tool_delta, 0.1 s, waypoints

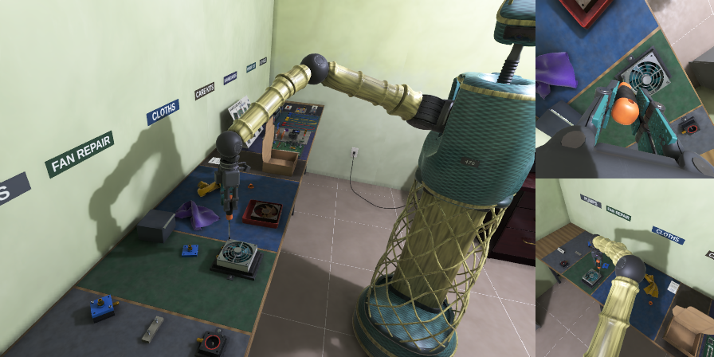R -105 624 937, 0 100 -1, 37 -1 -93, 30. Base. Camera 858, 3 48 88, 100 -6 0

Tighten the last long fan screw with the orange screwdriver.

R499500503500501555470 B500500500
